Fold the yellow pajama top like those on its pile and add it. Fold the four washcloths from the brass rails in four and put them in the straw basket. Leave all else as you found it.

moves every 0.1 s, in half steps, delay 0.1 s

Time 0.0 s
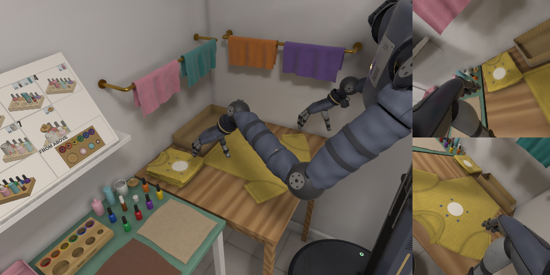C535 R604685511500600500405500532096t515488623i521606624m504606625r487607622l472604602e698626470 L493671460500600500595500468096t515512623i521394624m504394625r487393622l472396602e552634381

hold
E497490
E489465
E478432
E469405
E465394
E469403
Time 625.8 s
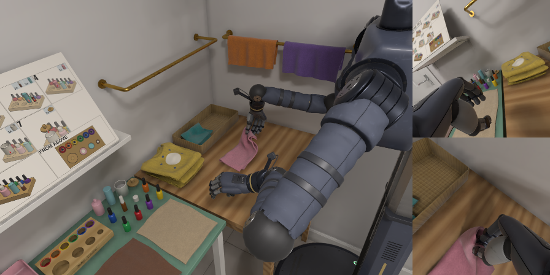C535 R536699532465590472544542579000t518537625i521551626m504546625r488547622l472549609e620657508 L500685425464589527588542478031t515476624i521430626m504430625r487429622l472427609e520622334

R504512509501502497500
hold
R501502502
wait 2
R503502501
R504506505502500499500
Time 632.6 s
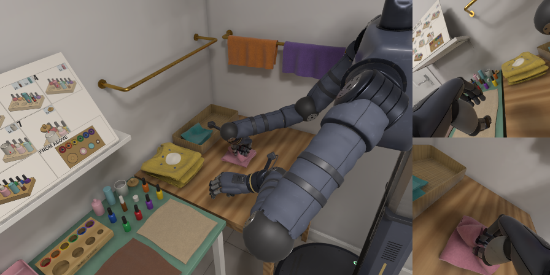C535 R520708506492599510562497578000t518537625i521551626m504547625r488547622l472549609e586649491 L500685425464589527588542479031t515476624i521430626m504430625r487429622l472427609e520622334

R494504492503500496500e483490497
R495502494504500498500e487490500
R498502496502500499500
hold
hold
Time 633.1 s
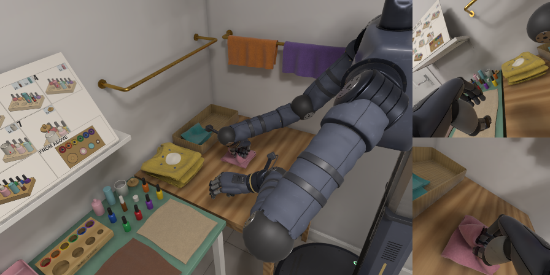C535 R518709505495599513562493578000t518537625i521551626m504547625r488547622l472549609e582647491 L500685425464589527588542479031t515476624i521430626m504430625r487429622l472427609e520622334

R504496505498500501500
R506492508496498502500e512504521
R506486513494498505500e518504533
R508482516492498506500e523504540
R512480521490498507500
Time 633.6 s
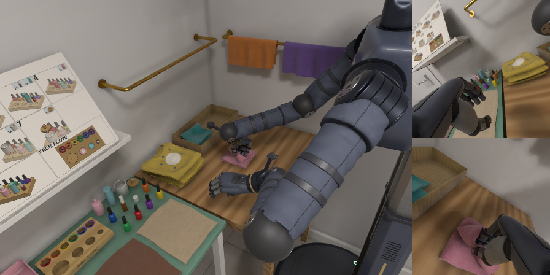C535 R519708506493599511562496579000t518537625i521551626m504547625r488547622l472549609e585648495 L500685425464589527588542479031t515476624i521430626m504430625r487429622l472427609e520622334

R516480524488496508500
R516482524489496510500
R516486524490498507500
R514488524494498505500
R515490526495498503500
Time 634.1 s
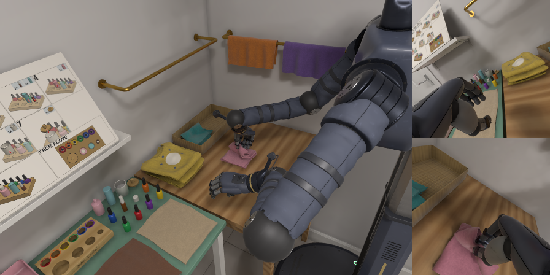C535 R523702512485599500559509580000t518537625i521551626m504546625r488547622l472549609e593650504 L501685425464589527588542478031t515476624i521430626m504430625r487429622l472427609e520622334

R517490525495498503500
R517490527495498504500
R517492525
R515496522496498502500
R510498517
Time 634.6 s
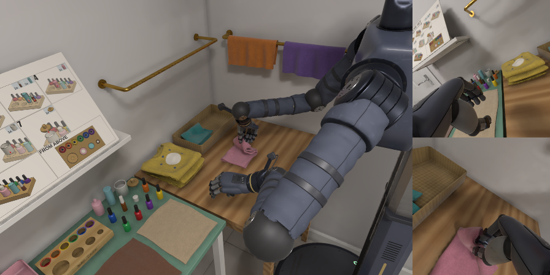C535 R527700519482598496557514581000t518537625i521551626m504546625r488547622l472549609e600651510 L501685425464589527588542478031t515476624i521430626m504430625r487429622l472427609e520622334

R506498513498500501500
R503498507
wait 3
R500500500
hold
Re504512476
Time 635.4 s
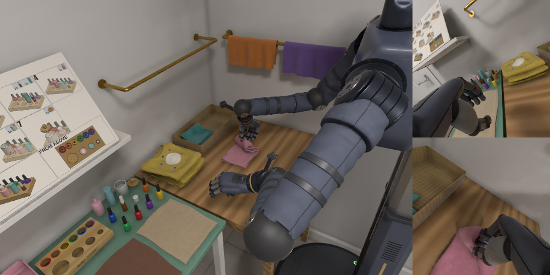C535 R528700521482598495557515581000t518537625i521551626m504546625r488547622l472549609e602651512 L500685425464589527588542478031t515476624i521430626m504430625r487429622l472427609e520622334

Re505522455
Rt500523490i498484493e505524446
Rt500521492i498485494e503520450
Re502512463
hold
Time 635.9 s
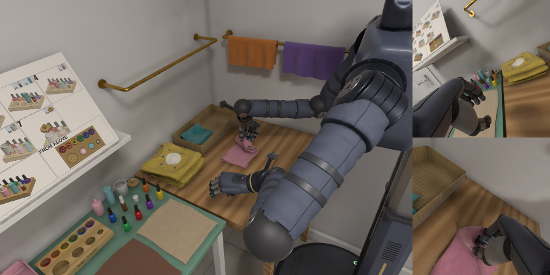C535 R528700521481598494557515581000t518537625i522551626m504546625r488547622l472549609e603655502 L501685425464589527588542478031t515476624i521430626m504430625r487429622l472427609e520622334

hold
Rt501521492
hold
hold
R504500503
R507500510498500501500
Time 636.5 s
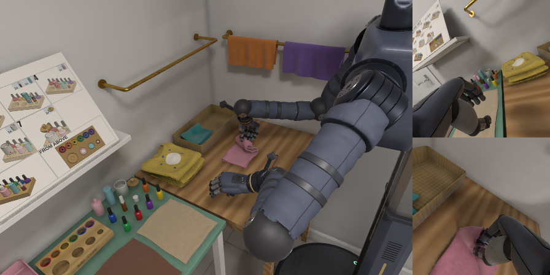C535 R528700521481598495557515581000t517537625i518551626m504546625r488547622l472549609e603656500 L500685425464589527588542478031t515476624i521430626m504430625r487429622l472427609e520622334

R510502517
R515502522497500504500
R516504524497498504500
R517504527496498502500
R518506529496500502500
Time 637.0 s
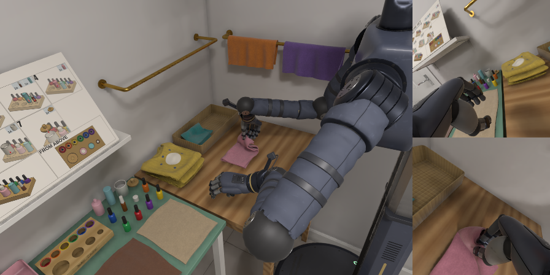C535 R531700525480598493557517581000t517537625i518551626m504546625r488547622l472549609e607656502 L500685425464589527588542478031t515476624i521430626m504430625r487429622l472427609e520622334

R520508528497500504500
R520508528
R517508527498500501500
R517510527496500502500
R517514527
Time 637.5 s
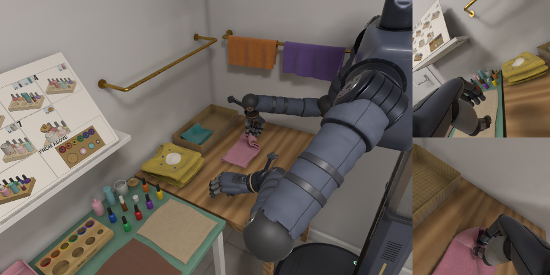C535 R536702533478597490556521580000t517537625i518551626m504546625r488547622l472549609e612657505 L501685425464589527588542478031t515476624i521430626m504430625r487429622l472427609e520622334

R517514527498500501500
R517516527498500501500
R518518524
R516518524499500503500e518496514
R516520524
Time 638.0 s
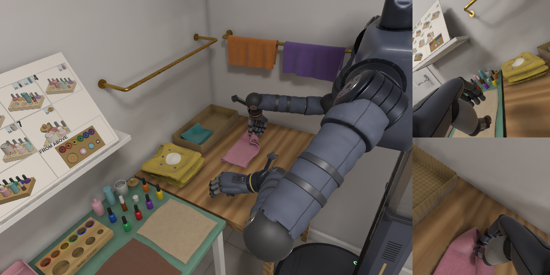C535 R541706540477597488555523580000t517537625i518551626m504546625r488547622l472549609e617657508 L500685425464589527588542478031t515476624i521430626m504430625r487429622l472427609e520622334

R515522522
R512522521500502500500
R510520517
R508516512500502500500
R506514508
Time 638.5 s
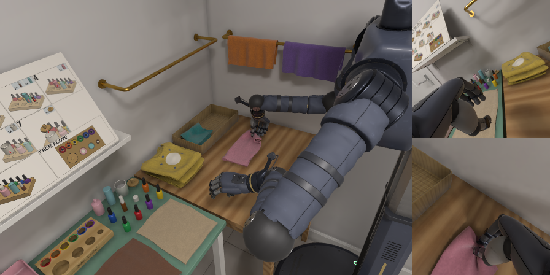C535 R544712545476596488556524579000t517537625i518551626m504546625r488547622l472549609e620656510 L500685425464589527588542478031t515476624i521430626m504430625r487429622l472427609e520622334

R504508505
hold
hold
hold
hold
R498500501e492510475
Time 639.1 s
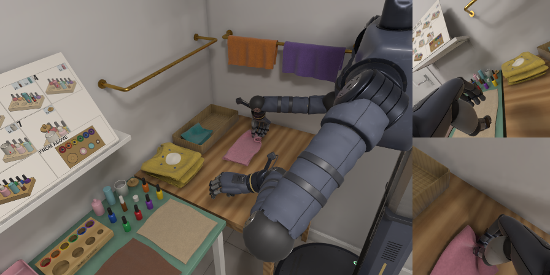C535 R545714546476596488556524579000t517537625i518551626m504546625r488547622l472549609e620656510 L500685425464589527588542478031t515476624i521430626m504430625r487429622l472427609e520622334

Re487518453
Rt501523491i501484493e483518446
Rt501521492i501485494e481514447
Rt500525489i498483492m501494496e483508455
R502502499t499521492i497485494m500495497
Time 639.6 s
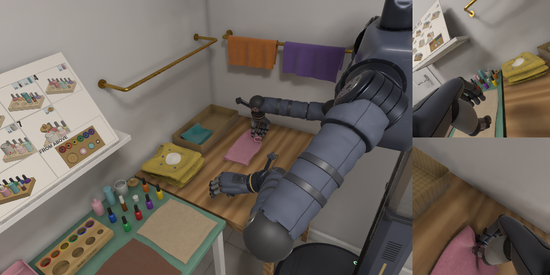C535 R545714547476596488556524579000t519537625i522551626m504546625r488547622l472549609e617659500 L500685425464589527588542479031t515476624i521430626m504430625r487429622l472427609e520622334

hold
hold
hold
hold
R500498500498498501500
R501498502495494503500e510498515
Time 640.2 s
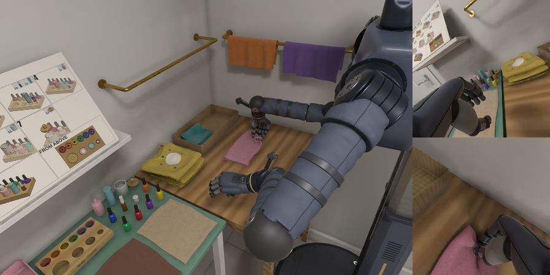C535 R545714546476596488556524579000t516537625i517552626m503546625r488547622l472549609e616660497 L500685425464589527588542478031t515476624i521430626m504430625r487429622l472427609e520622334

R502498504489492505500e519496531
R503498505488490508500e524494535
R501498506485488510500
R501498506482486509500
R501496506482484509500
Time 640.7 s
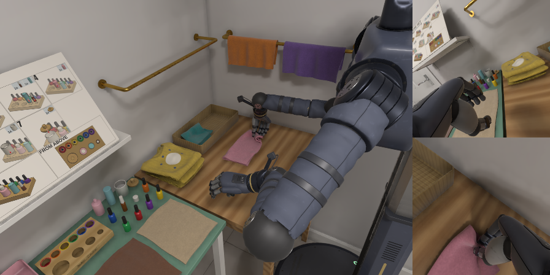C535 R545713547473594479550532581000t516537625i517552626m503546625r488547622l472549609e620659503 L501685425464589527588542478031t515476624i521430626m504430625r487429622l472427609e520622334

R503496505485484510500
R503496505485486510500
R503498505483486510500
R501498506483486510500
R501498506484486508500
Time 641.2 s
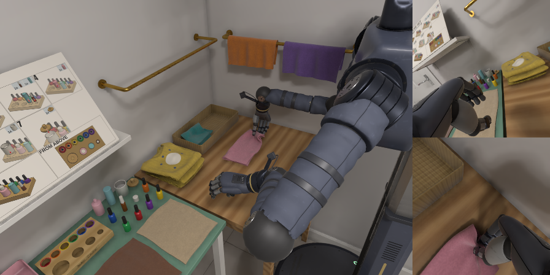C535 R545712548469586459534550580000t516537625i517552626m503546625r488547622l472549609e622658507 L500685425464589527588542478031t515476624i521430626m504430625r487429622l472427609e520622334

R501496506484486508500
R501498506486488509500
R502500504490490507500
R501498502493494503500
R500498500496496502500
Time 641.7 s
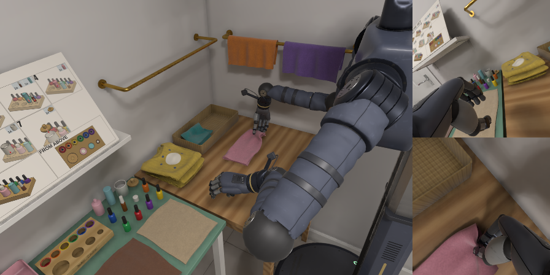C535 R545712548469578446521561576000t516537625i517552626m503546625r488547622l472549609e623656510 L500685425464589527588542478031t515476624i521430626m504430625r487429622l472427609e520622334

R500500500
hold
hold
R503500501t501520492l500501500
R503502501t500511495i503492497m501504500r499507501l498507501
Rt499494499i503509500m500517501r499517501l498517502
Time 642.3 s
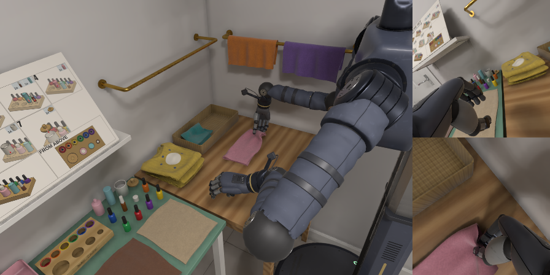C535 R545712549469576443519563575000t516537625i517551626m503546625r488547622l472549609e623656511 L500685425464589527588542478031t515476624i521430626m504430625r487429622l472427609e520622334

R501502502t498482500i503523501m500528501r499525500l500523500
R501502502t498480500i502524500m500523501r501518500l502522499
R502502504t499486500i501517499m501514499r501509499
R504504503t500495500m501509500r501508499l501506499
R504506505i500505499m500509500r500508499
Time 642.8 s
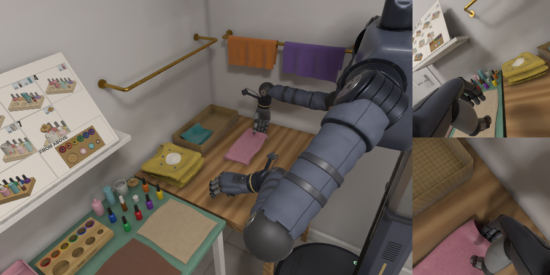C535 R546712549469576443519563575039t515518624i521573626m504571625r488571622l472577610e623656511 L501685425464589527588542479031t515476624i521430626m504430625r487429622l472427609e520622334

R506506508499502498500m500509501
R508506512501504497500i500504500r500506500
R513506518505506497500m500508502
R515506522505506497500i500503501m500508502
R515504522507508497500m500508502r499504501
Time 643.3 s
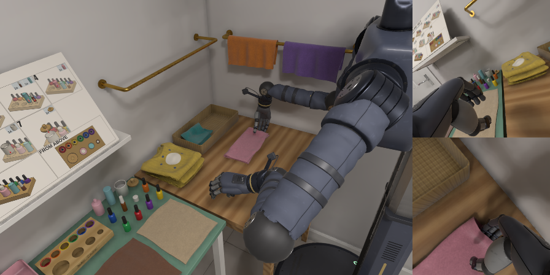C535 R546711550469577445521562575043t515517624i521576625m504574624r488577621l472579609e623656512 L501685425464589528588542479031t515476624i521430626m504430625r487429622l472427609e520622334

R513504518509510496500m499508502r499504501
R509500509513512494500m499508502
R505494502516514492500e508504494
R503484496519516489500i499500500r500501501
R503476496521516488500i500498500m500503501r500498500
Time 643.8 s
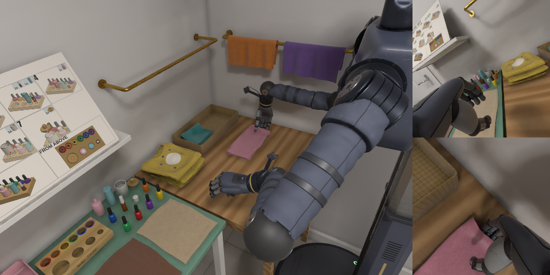C535 R549711555468584457531553579047t515517624i521578626m504580626r487581622l472579609e625656511 L501685425464589527588542478031t515476624i521430626m504430625r487429622l472427609e520622334

R500472496522516490500m500497500r500496500
R499474494522516490500m500494499
R498480492522514485500
R496486491521512483500m500497499
R493490486521510483500 L500500500
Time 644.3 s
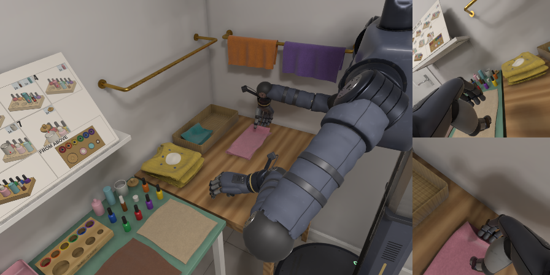C535 R550705554473594479548532582045t515517624i521577626m504578626r487577622l472579609e624657508 L501685425464589527588542478031t515476624i521430626m504430625r487429622l472427609e520622334

R490490483521510483500
R488492479519510484500
R489494481518508487500
R490496483515506489500
R492500488510506493500
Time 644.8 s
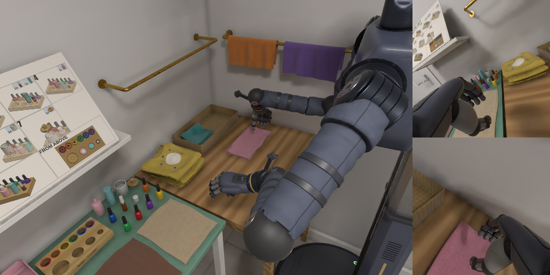C535 R548703551486599499558509581045t515517624i521577626m504577625r487577622l472579609e617658505 L500685425464589527588542479031t515476624i521430626m504430625r487429622l472427609e520622334

R495500494505502496500
R499500498
R501500502500500500500
hold
R500500500t500503500i500497500m500497500r500497500l500497500
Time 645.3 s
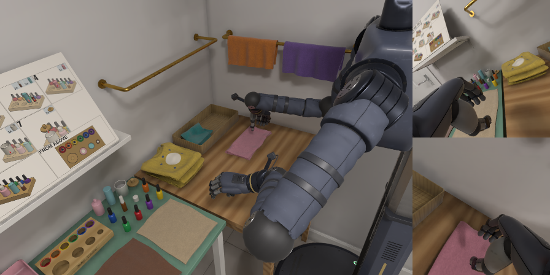C535 R547702549490599504560503580045t515517624i521577626m504577625r487577622l472579609e614658504 L500685425464589527588542478031t515476624i521430626m504430625r487429622l472427609e520622334

R498500496t500507499i500496499m500498499
R494500492t500503500i500497500m500497500
R491500486t500508499i500495500m500498500
R487498482t500499500i500500501m500499500
R483498479502500499500i500501500
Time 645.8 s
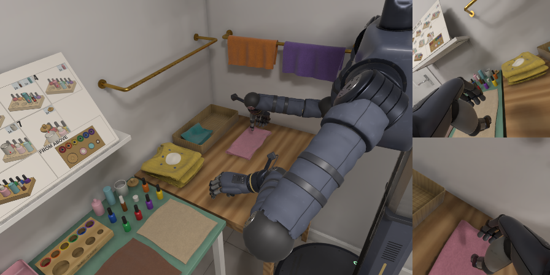C535 R546702548489599504560503580035t515523624i521572625m504573625r487574622l472576609e613658503 L501685425464589527588542478031t515476624i521430626m504430625r487429622l472427609e520622334

R483500477
R483500479502498499500
R483498479
R483498479
R483500477e485496496
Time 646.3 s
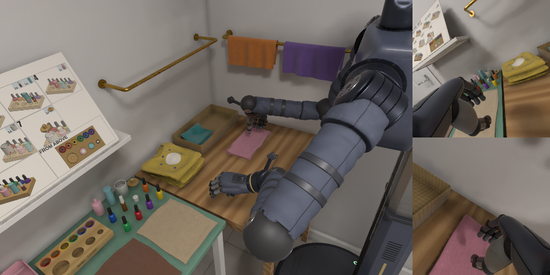C535 R541702542490599505559502580037t515521624i521573625m504573625r487574622l472576609e609658500 L500685425464589527588542479031t515476624i521430626m504430625r487429622l472427609e520622334

R483500479501500497500
R483500479
R483500479502498499500
R485498478
R485498478
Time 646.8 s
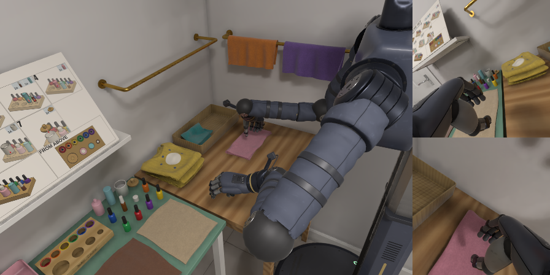C535 R537702537491599506559501581037t515521624i521573625m504573625r487574622l472576609e605657498 L500685425464589527588542478031t515476624i521430626m504430625r487429622l472427609e520622334

R485500478
R484500481
R486500480501498497500
R486500480
R487500482
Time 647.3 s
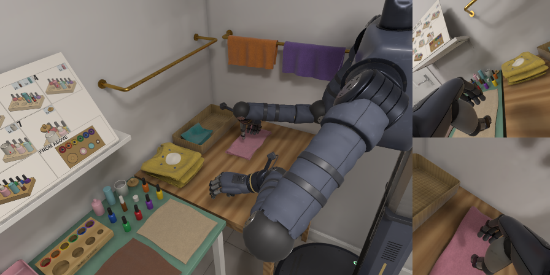C535 R533702532491599506559500581037t515521624i521573625m504573625r487574622l472576609e602656495 L501685425464589527588542478031t515476624i521430626m504430625r487429622l472427609e520622334

R487500482502500499500
R486500480
R486500480502500499500
R486502480
R485506478502500499500
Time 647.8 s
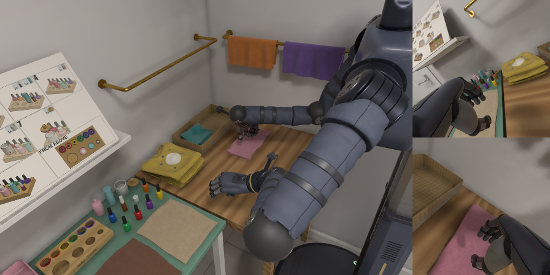C535 R529702526493599508558498581037t515521624i521573625m504573625r487574622l472576609e598655492 L501685425464589527588542478031t515476624i521430626m504430625r487429622l472427609e520622334

R484508476504500498500e483492501
R483510475e482490509
R485514478504500498500e480490509
R485518478e479488508
R486518480501500497500e478488506
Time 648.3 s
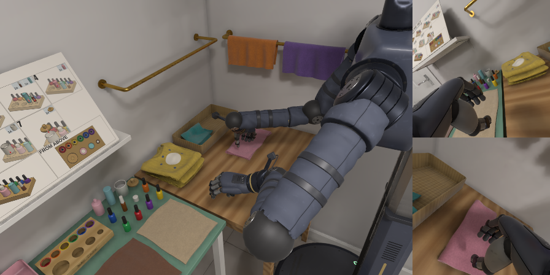C535 R525705520494599511558495581037t515521624i521573625m504573625r487574622l472576609e593653492 L501685425464589527588542479031t515476624i521430626m504430625r487429622l472427609e520622334

R490518483501500497500e481490502
R491520486502500499500e484492499
R493520490502500499500e486492498
R497520495502500499500e487492502
R499520498502500499500e491494504
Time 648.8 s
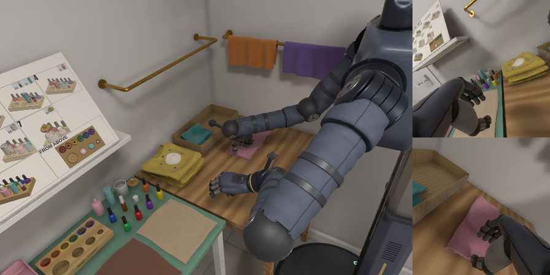C535 R522710516496599513558492581037t515521624i521573625m504573625r487574622l472576609e588651492 L500685425464589527588542479031t515476624i521430626m504430625r487429622l472427609e520622334

R501520502e493494503
R500516500e494496505
R500512500e495496507
R501510502e496496506
R501510502e495496504
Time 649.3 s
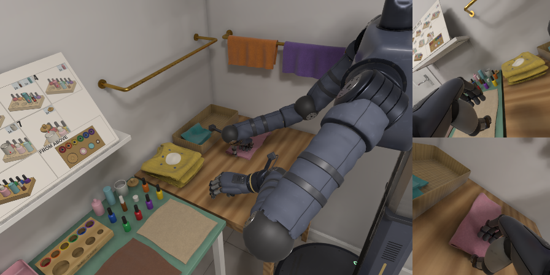C535 R522715515497599514558491581037t515521624i521573625m504573625r487574622l472576609e586649493 L501685425464589527588542478031t515476624i521430626m504430625r487429622l472427609e520622334

Rm500500501e497498504
hold
Rt500499501m500501501
Ri500501500
hold
Rm501501501
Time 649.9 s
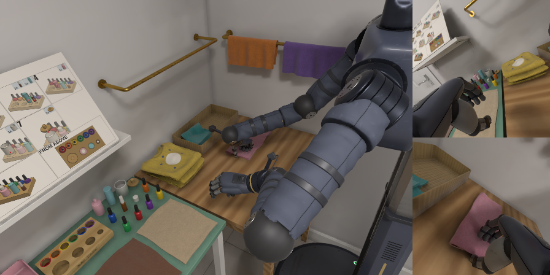C535 R522715516497599514558491581037t515521625i521573625m504573625r487574622l472576609e586648494 L501685425464589527588542479031t515476624i521430626m504430625r487429622l472427609e520622334

Rt500505500i500496500m500497501r500495500l500496500
R500506500t500506499m500496500l500495500
Rt500506500i500495500m500495500r500494500l500495500
Rt500505500i500495500m500495500r500494500l500495500e498498505
Rt500504500i500495500m500495500r500494500l500495500
Rt500505500i500495500m500495500r500494500l500495500
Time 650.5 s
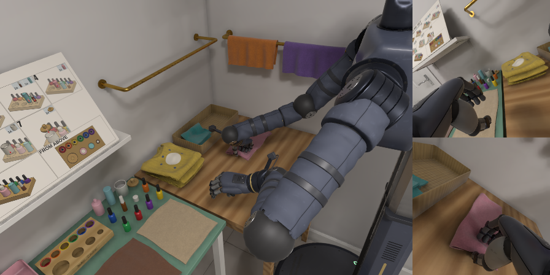C535 R522715516497599514558490581025t515528625i521567625m504568625r487567622l472569609e586648495 L501685425464589527588542478031t515476624i521430626m504430625r487429622l472427609e520622334

Rt500505500i500494500m500496501r500494499l500495500
Rt500504500i500494500m500496501r500494499l500495500
Rt500505500i500494500m500496501r500494500l500495500
Rt500505500i500493500m500495500r500495500l500495500
Rt500506499i500493499m500495500r500494500l500495500
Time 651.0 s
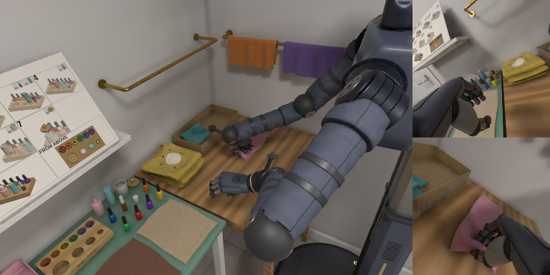C535 R522715516497599514558490581013t515533625i521560626m504562625r487559622l472560609e585648495 L501685425464589527588542478031t515476624i521430626m504430625r487429622l472427609e520622334

Rt500508499i500491499m500495500r500494499l500495500
Rt500504499i500496499m501500500r500494499l500496500
Rt502520493i499487495m500496498l501496500
Rt504537483i498479491m500491496r501496500
Rt506546474i497473487m500488495
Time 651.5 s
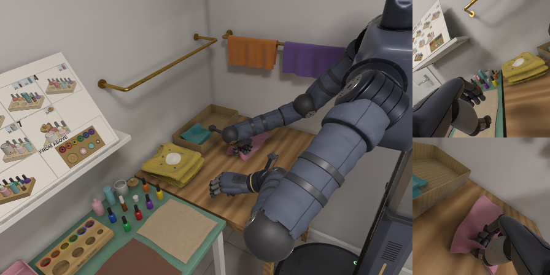C535 R522715516497599514558491581007t516535625i522556626m504558624r487553622l472553609e586648495 L501685425464589527588542479031t515476624i521430626m504430625r487429622l472427609e520622334

Ri496475488l500499500
Rt505543475
hold
Re498498505
hold
R502510499
